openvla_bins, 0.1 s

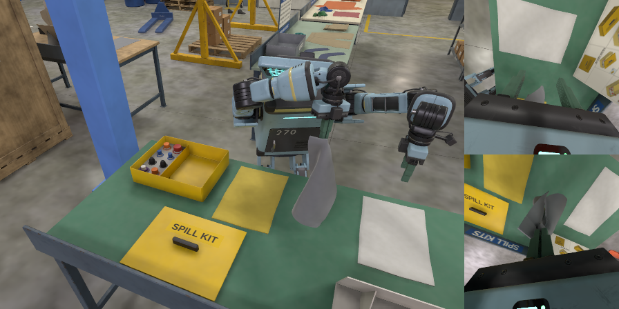R 313 -65 1036, -6 87 49, 96 -8 26, 2. L 566 55 994, 1 80 60, -39 55 -73, 64. Base. Camera 996, -1 -81 -59

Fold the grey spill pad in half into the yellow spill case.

126 130 125 127 115 121 3 128 128 128 128 128 128 146 128 128 128
